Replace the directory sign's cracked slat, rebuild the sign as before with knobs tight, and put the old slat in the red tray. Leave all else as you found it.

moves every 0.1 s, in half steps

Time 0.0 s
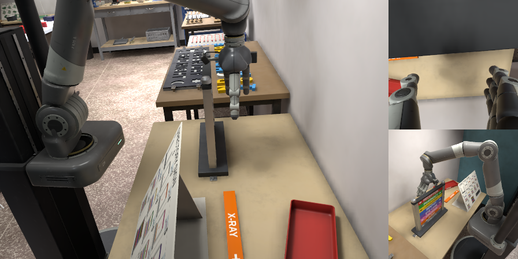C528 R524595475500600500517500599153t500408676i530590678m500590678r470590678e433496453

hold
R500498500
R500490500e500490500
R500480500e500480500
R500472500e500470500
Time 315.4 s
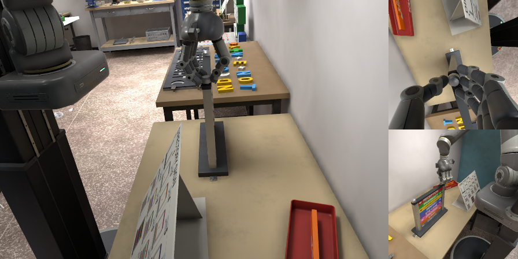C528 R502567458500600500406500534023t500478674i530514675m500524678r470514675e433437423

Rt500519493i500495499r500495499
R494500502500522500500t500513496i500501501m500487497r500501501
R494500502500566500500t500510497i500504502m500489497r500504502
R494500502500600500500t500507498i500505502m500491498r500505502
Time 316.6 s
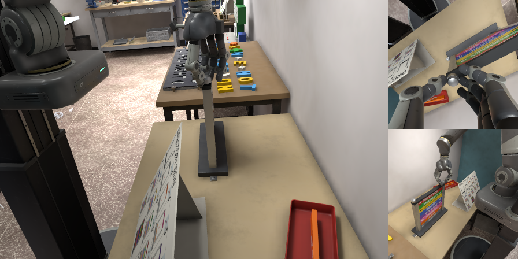C528 R501567459500600500566500575026t500474676i530521678m500523678r470521677e430433437

R500500500500606500500t500513496i500495499m500492498r500495499
R500500502500604500500t500511497i500497499r500497499
R500500502500604500500t500509497
R500500502500604500500t500505498i500502500m500494498r500501500
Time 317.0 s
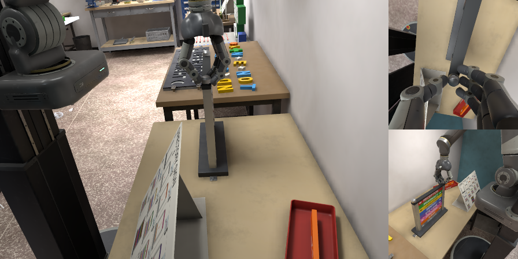C528 R501567459500600500600500505024t500476676i530517677m500524679r470518676e430432442

R500500502500604500500t500503499i500503501r500503501
R502500502500602500500t500501500i500503501m500495499
R502500500500602498500r500503501
R500500500500604498500
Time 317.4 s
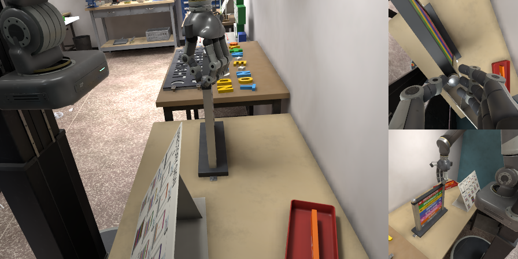C528 R501567459500600500573500432026t500475676i530520677m500524679r470521677e429432445

R500500502500604500500i500501500
R500500502500602500500
R500500500500602500500
R498500500500604500500t500501499i500501500e498500504
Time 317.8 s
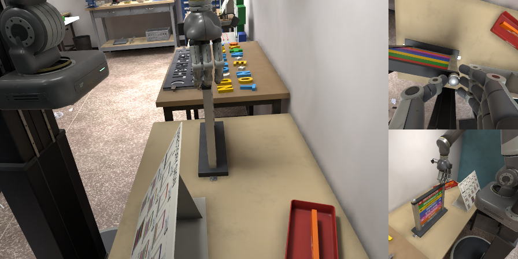C528 R501567459500600500503500400026t500475676i530521677m500524679r470521678e429432449

R498500500500604500500
R500500500500604500500
R500500502500602500500t500504499i500499500m500494498r500499500
R500500502500602500500t500508498i500497499m500492497r500498499
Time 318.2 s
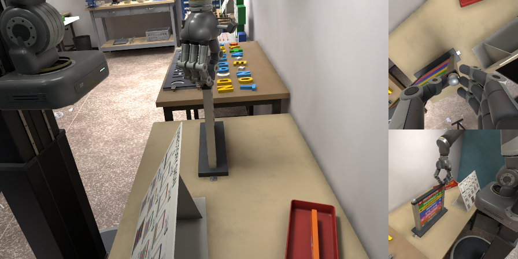C528 R501567459500600500431500428026t500475676i530521677m500524679r470521678e429432451

R500500500500592500500t500505499i500498500m500495499
R498500502500562500500t500499500i500501500m500499500r500501500
R498500500500530500500t500497500i500503500m500501500r500503500
R498500500500510500500t500496500i500505500m500502500r500504501
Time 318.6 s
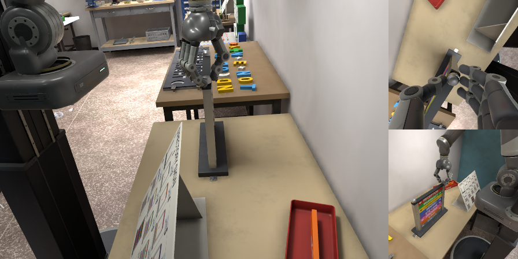C528 R501567459500600500408500461028t500473676i530521677m500525679r470522677e429432452

R500500500t500496500i500505500m500504500r500505501
Rt500495500i500506501m500506500r500506501
Ri500505500m500505499r500506500
Rt500498500i500504500m500502499r500504500
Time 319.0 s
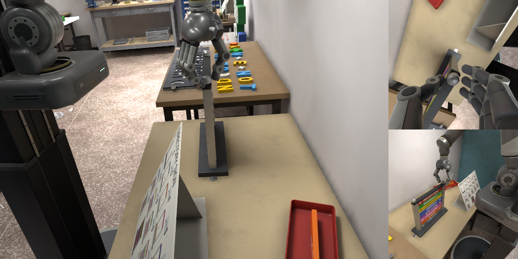C528 R501567459500600500408500461038t500469676i530527678m500530679r470528678e429432452

R500500500500484500500t500499500
R500498500500446500500r500501500
R500496498500414500500i500501501
R500496500500402500500
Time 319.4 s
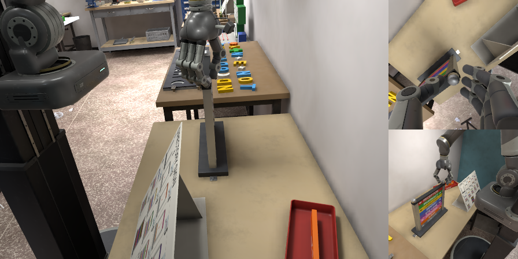C528 R501567459500600500435500424038t500468676i530529678m500530678r470529678e429432451

R500498500500402500500
R500498500500402500500
R500498500500402500500
R500498500500402500500
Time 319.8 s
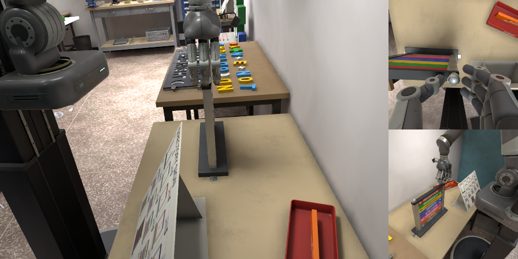C528 R501567459500600499506499400038t500468676i530530678m500530678r470529678e429431449

R500498500502402500500
R500500500502402500500
R500500498500402500500
R500500500500400500500e503502482
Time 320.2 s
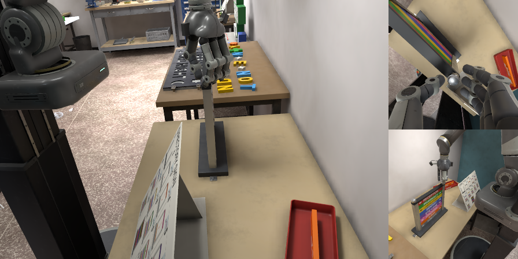C528 R501566459500600500573500432038t500468676i530530678m500530678r470529678e429431447

R500500500500400500500
R500500498500402500500
R498500500500400500500
R498500500500398500500
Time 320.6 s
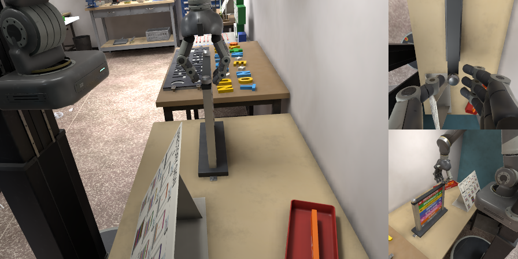C528 R501566459500600500600500503038t500468676i530530678m500530678r470529678e429432443

R500500500500398500500
R500500500500398500500
R500500500500396500500
R500500500500396500500e504504476
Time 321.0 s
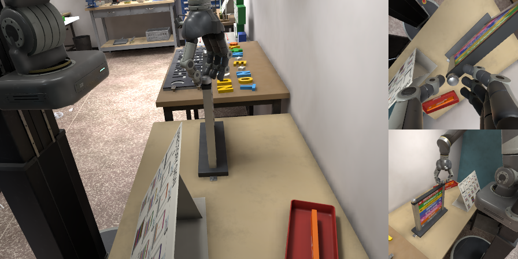C528 R501567459500600500568499574038t500468676i530530678m500530678r470529678e429432440

R500500498500396500500
R500500498500398500500
R500500500500398500500
R500502502498398500500t500501500i500498500m500499500
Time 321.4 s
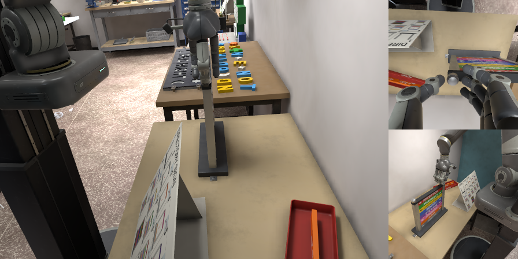C528 R501567459500600500495500600038t500468676i530530678m500530678r470529678e430433435

R500504500498396500500t500505500i500494500m500495500r500496500
R500504500500394500500
R500502500500392500500t500505500i500494500m500495500r500496500
R500502500500392500500t500505500i500495500m500495500r500496500e509514461
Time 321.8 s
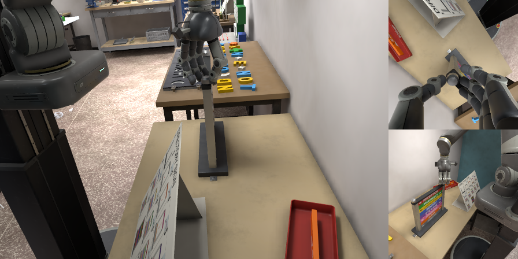C528 R501567459500600500430500572030t500472676i530524678m500525678r470526678e431435429

R500502500500420500500t500501500m500496500r500496500
R500500500500466500500t500504499i500498499m500498499r500499500
Rt500515494i500493497m500492497r500494498
Rt500526489i500488495m500487495r500489496
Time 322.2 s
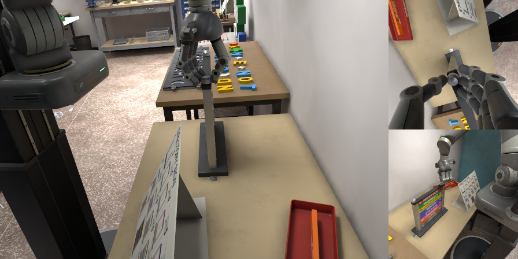C528 R501567459500600500409500542025t500475675i530518677m500523678r470521677e432436425

R500500500t500526489i500488496r500489496
R498500502500530502500i500491497m500485495r500492497
R494500502500574502500t500520492i500496499m500482495r500497499
R494498504500602500500t500515494i500500501m500485496r500500501
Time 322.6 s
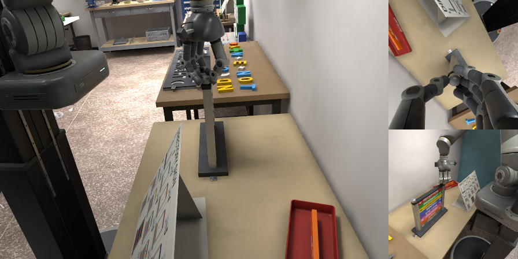C528 R502568458500600500430500572023t500479674i530508673m500525678r470512674e432436427

R494498504500610500500t500512496i500503502m500487497r500503502
R494500504500610500500t500509497i500505502m500489497r500504502
R496500506500608500500t500507498i500506502m500491498r500505502
R496500506500606500500t500503499i500506502m500493499r500506502
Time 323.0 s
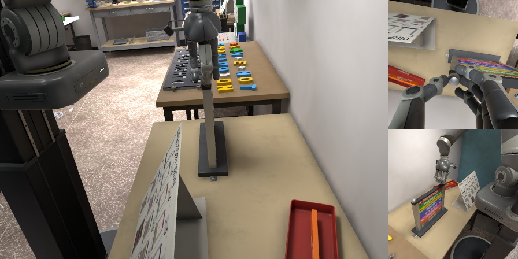C528 R502567458500600500505500600024t500477676i530513676m500524678r470516676e431434434

R498500504500604500500t500503499i500505502m500495499r500506502
R498500504500606500500t500503499i500504501
R498500504500606500500m500495499
R498500504500606500500t500507498i500500499m500494498r500500499
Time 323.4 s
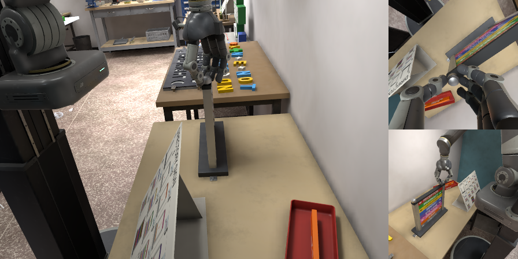C528 R501567458500600500575500566025t500475676i530517677m500524678r470521678e430433439

R500500504500606500500t500509497i500498499m500493497r500498499
R500500502500604500500t500510496i500497499m500492497r500497499
R500500502500604500500t500512496m500491497r500497499
R500500502500606500500t500513495i500497499m500490497r500497499
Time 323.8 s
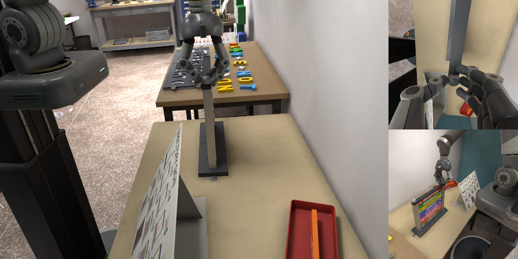C528 R501568459500600500600500493024t500477675i530515676m500524678r470518676e430432443

R502498502500606498500t500512496m500489497
R502498502500606498500i500498500
R502498502500604500500t500510497
R502500500500604500500t500509497i500500501m500489497
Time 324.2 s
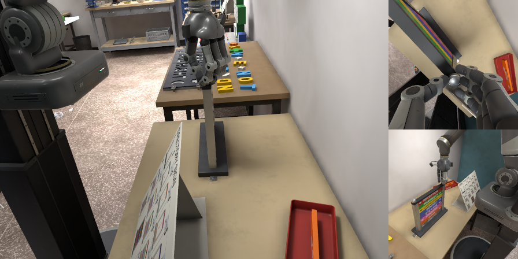C528 R501568459500600500564500423024t500478675i530513676m500525678r470517676e429432447

R502500500500604500500t500507498i500501501m500491498r500501501e500500506
R502498500500604500500t500505499i500503501m500492498r500502501
R502500498500604500500t500504499m500493498r500503501
R500500500500602500500t500503499i500503501r500503501
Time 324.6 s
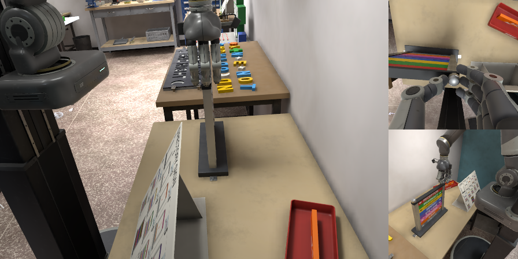C528 R501567459500600500500500400025t500477676i530515677m500524678r470518677e429432449

R500500500500602500500t500502500i500503501m500495499r500503501
R500500500500604500500
R498500500500604500500t500502499
R498500500500604500500t500502499r500501500
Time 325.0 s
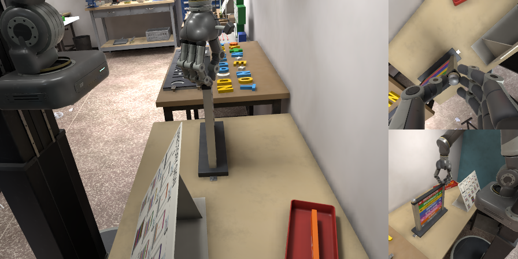C528 R501567459500600500422500438026t500475676i530518678m500524679r470521678e429431452

R500500498500580500500t500501499m500498499
R500500498500538500500t500501500i500499500m500501500r500499500
R500500500500510500500t500499500i500501500m500502500r500501500
Rt500498500i500503500m500503500r500503500
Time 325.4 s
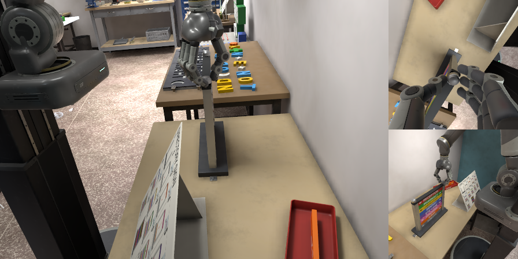C528 R501567459500600500408500461029t500474676i530518678m500526679r470521677e429431453

Rt500496500i500505500m500504500r500505500
Rt500493500i500511500m500506500r500507500
Rt500495499m500503499
hold
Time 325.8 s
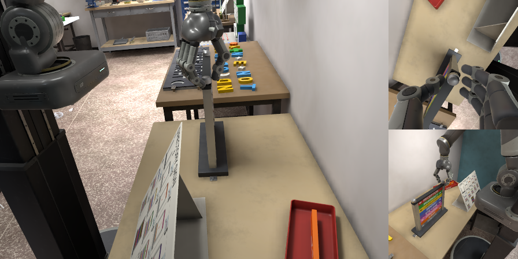C528 R501568459500600500408500461039t500469676i530527678m500530678r470528678e429431453

Rr500502500
R500484500t500493500i500508500m500507500r500508500
R500456500t500485500i500516500m500515500r500516500
R494428498t500477500i500523500m500522500r500523500
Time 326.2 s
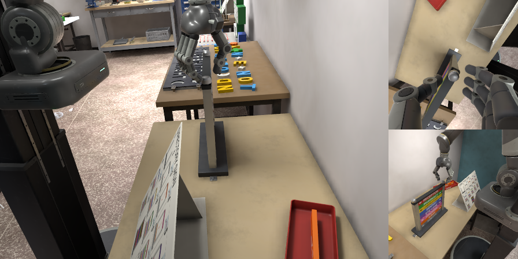C528 R501561459500600500408500461055t500460676i530538678m500539678r470538678e426430453

R484412499t500473500i500527500m500526500r500527500
R468408500t500471500i500528500m500528500r500528500
R452410503t500469500i500525500m500525500r500528500
R446420504t500469500i500528500m500528500r500523501
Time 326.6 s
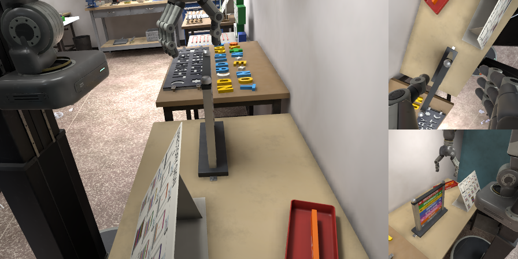C528 R495543459501600501408501461112t500432676i530567679m500567679r470567678e408426451

R452436501498500502500t500476500i500523500m500523500r500523500
R470458500t500487500
R488482501i500506499
Rt500497499m500501500
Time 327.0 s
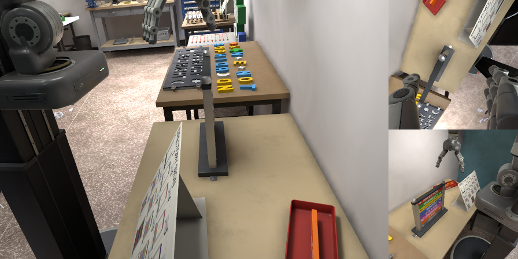C528 R488533459500600500408500461153t500410677i530590678m500590678r470590678e397425450

Rt500497499
hold
hold
hold
